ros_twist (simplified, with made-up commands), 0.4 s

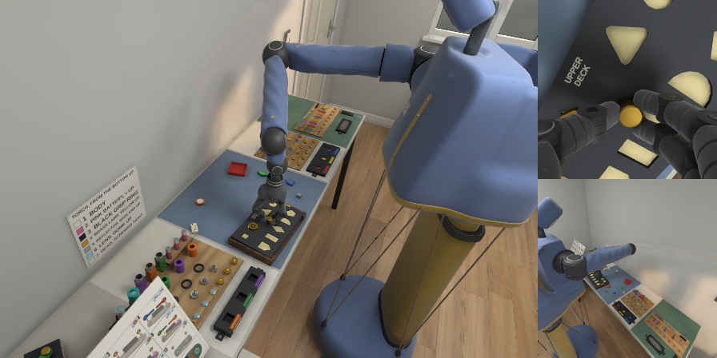R 575 86 893, 4 3 -100, -99 -11 -4, 10, tips 0 -17 176, 15 15 177, -15 16 178. Base. Camera 520 1071 1901, 5 -77 -63, -99 -13 7

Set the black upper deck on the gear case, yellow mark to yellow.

twist: {linear: {x: 0.001, y: -0.001, z: -0.013}, angular: {x: 0.04, y: 0.09, z: 0.00}}
gripper: {position: 0.000}
thumb: {thumb_x: 0.000, thumb_y: -0.010, thumb_z: 0.005}
index: {index_x: 0.000, index_y: 0.009, index_z: 0.005}
middle: {middle_x: 0.000, middle_y: 0.008, middle_z: 0.004}
cmd_vel: {linear: {x: 0.000, y: 0.000}, angular: {z: 0.000}}
